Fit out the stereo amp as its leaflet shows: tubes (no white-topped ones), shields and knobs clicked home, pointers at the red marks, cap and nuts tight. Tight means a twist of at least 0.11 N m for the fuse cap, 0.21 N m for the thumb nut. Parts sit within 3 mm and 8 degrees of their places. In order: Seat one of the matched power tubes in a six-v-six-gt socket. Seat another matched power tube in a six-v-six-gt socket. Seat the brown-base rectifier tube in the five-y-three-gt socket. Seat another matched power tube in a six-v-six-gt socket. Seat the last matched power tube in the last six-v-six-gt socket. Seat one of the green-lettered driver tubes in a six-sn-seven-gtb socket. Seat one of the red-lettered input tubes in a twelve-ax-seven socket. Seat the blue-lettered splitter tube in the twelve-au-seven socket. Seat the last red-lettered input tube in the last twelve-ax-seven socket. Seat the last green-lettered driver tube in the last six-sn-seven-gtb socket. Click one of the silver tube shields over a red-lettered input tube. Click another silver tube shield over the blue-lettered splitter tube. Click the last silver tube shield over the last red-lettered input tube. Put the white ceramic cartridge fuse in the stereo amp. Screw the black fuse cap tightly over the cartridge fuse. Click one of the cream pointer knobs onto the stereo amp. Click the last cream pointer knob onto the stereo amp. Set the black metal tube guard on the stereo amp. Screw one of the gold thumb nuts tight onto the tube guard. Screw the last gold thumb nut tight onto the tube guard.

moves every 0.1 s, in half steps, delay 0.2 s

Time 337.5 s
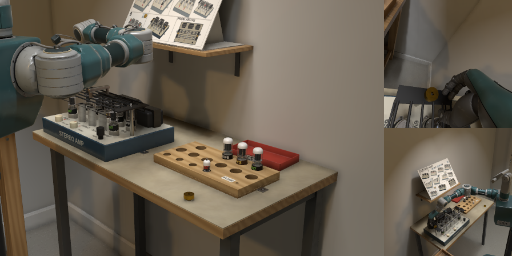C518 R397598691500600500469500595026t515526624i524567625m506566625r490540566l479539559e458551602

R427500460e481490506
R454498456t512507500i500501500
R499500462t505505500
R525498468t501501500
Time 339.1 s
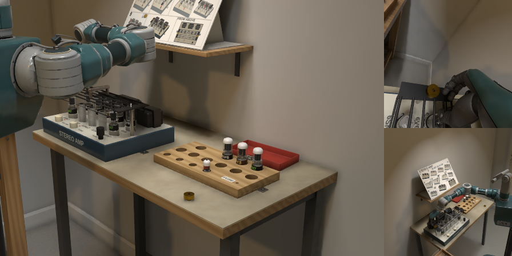C518 R399598690500600500469500595025t515526624i524568625m506563623r490540566l479539559e460550601

R412500478e458496517
R429498460i500501500e481490506
R456498456t512509500
R501500462t504505500
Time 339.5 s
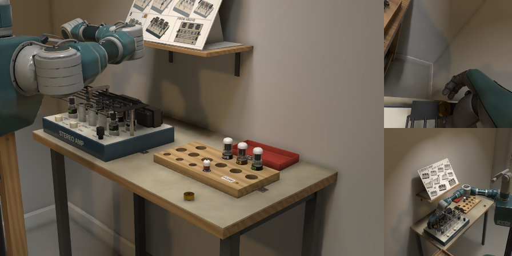C518 R389597690501600500470500595034t505518624i523567625m507567625r490540566l479539559e452549604

R533500471t500501500
R567500494
R587500519
R579502537m498491497
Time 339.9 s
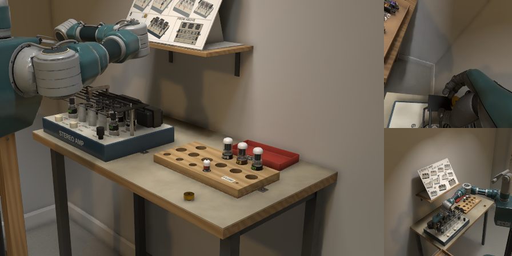C518 R385597682500600500469500595027t516526624i523568625m507569626r490540566l479539559e456548603

R547504538i498493499m497488496
R499500532i499494499m499498499
R466500527i500498500e456496518
R431498504
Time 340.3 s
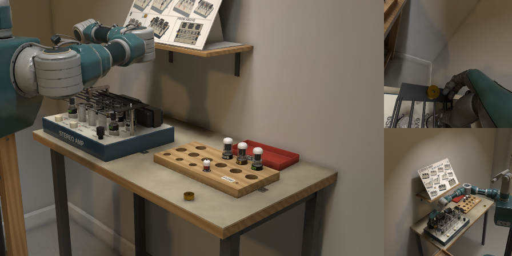C518 R399597690500600500469500595026t515526624i523568625m506566624r490540566l479539559e460550601

R412498478m500501501
R427500460i500501500
R456498456t512508500
R499500462
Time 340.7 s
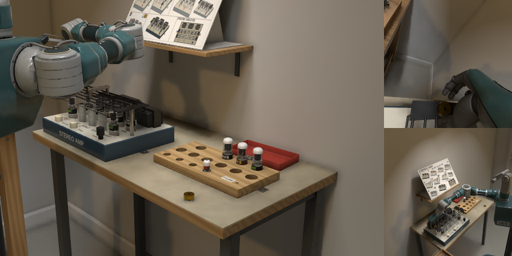C518 R389597690501600500470500595033t505519624i524567625m506567625r490540566l479539559e452549604

R531500470t501501500
R565498493t499500500
R587500517e540506483
R581504537m498491497
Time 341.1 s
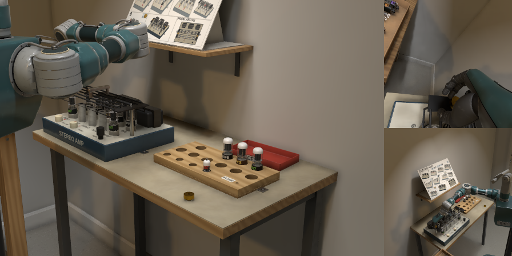C518 R386597682500600500468499595029t516526624i524568625m507572627r490540566l479539559e456548603

R549504538i498493499m499488497
R499500532500502496500i499493499m500497499
R466500527503500490500i500498500m500500501
R439500507505500488500
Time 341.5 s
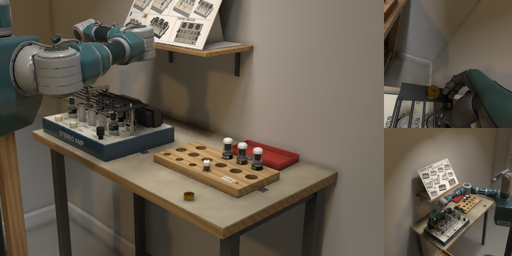C518 R399597690500600500469500595026t515526624i524568625m506566625r490540566l479539559e460549601

R435500484505500488500i500501500m500501500
R466500469503500490500e492504503
R495500469503500492500t509503501e512512497
R506500480502500494500t510505500e514506495
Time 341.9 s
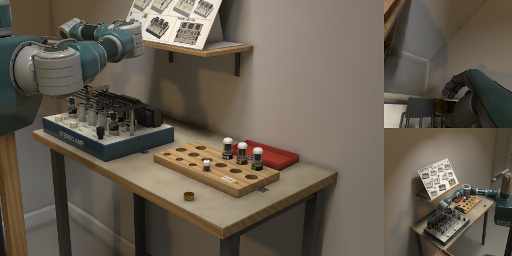C518 R390598690509600503469500595030t506522624i524567625m506567625r490540566l479539559e451548604

hold
hold
Rt505499500
Rt503502500i500501500m500498500
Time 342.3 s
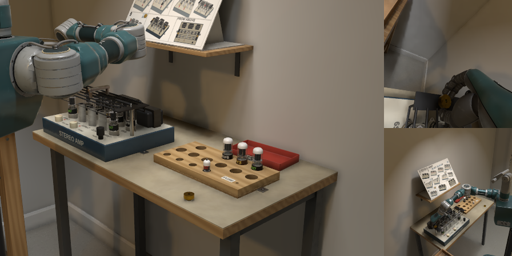C518 R391598687512599504469500595025t514528624i524568625m506567625r490540566l479539559e453548604

R494500499t501504500m500496500
R494500499500502500500m500496500
Rt501499500m500501500
Rt503514496i499493499m500494498r500500499l500500499
Rt504528489i498486496m499487494r500500497l500500497
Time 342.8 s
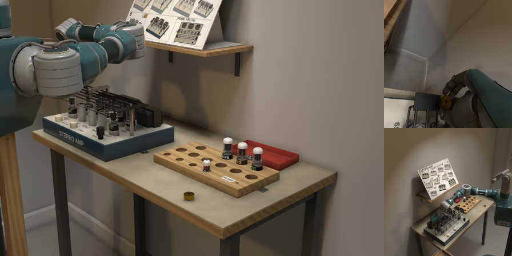C518 R390598687512599504469500595023t514529624i524569625m506565625r490540566l479539559e453548604

R496498500500502500500t506538482i498482493m499482491l501500497
R496498500500510500500t505536483i498483494r500500497
R496498500500520500500t506536482i498483494r500500497l501501498
R496498500500524500500m500484493l500500498
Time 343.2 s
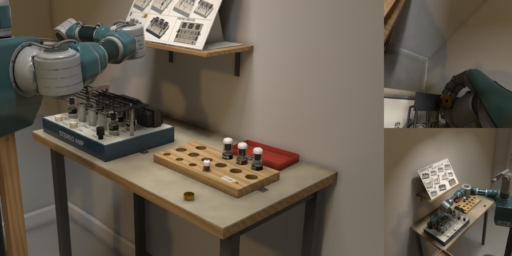C518 R390598687512599503470500596018t514531623i523566624m505563624r490540563l479539557e453549604

R496498502500526500500t507536483r500500497l500500498
R496498502500526500500l500500498
R496498502500526500500r500501497l500501498e479512508
R496498502500526498500
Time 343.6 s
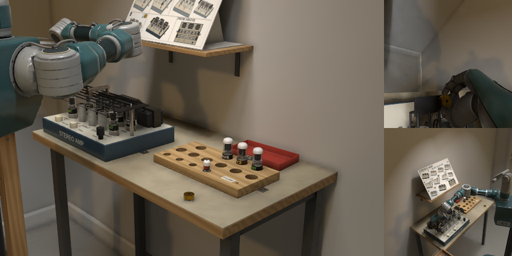C518 R390598687512599501489500599017t512532623i524565624m506563624r491540560l479539554e450548605

R498498502500526498500
R498498500500518500500t512536483m500483492r499501499l500501499
hold
Rt514536482m499482492r499501499l500501499
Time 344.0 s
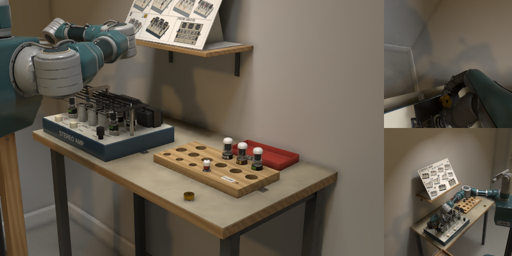C518 R390598687512599499506500600016t508532623i524563624m506563624r491541557l479540552e446549606

hold
R496498500500502498500t515536482r500501499
R496498500500510498500
R496498500500522500500
R496498500500526500500
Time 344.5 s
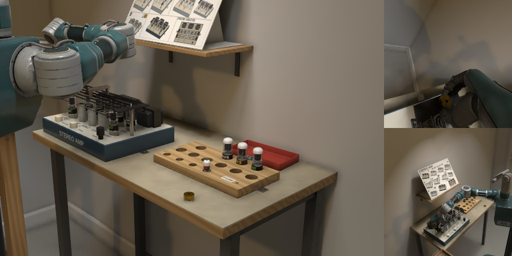C518 R390598687512599499508500600016t509532623i525563624m506563624r490542557l478541551e445548606

R496498502500524500500
R496498502500516500500t515537482i496484495
hold
hold
